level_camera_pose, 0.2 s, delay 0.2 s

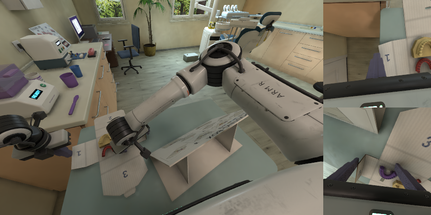R -123 487 264, -7 92 39, -77 20 -60, 119. L -411 484 199, -13 98 17, 89 4 46, 0. Base. Camera 1367, 0 70 71, 100 0 0
R469622316493592539423520440119 L397621300487598517589504546000 B500500500

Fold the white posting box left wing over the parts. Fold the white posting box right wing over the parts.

R469623316495592539423521440120 L403616302491599515589501545000
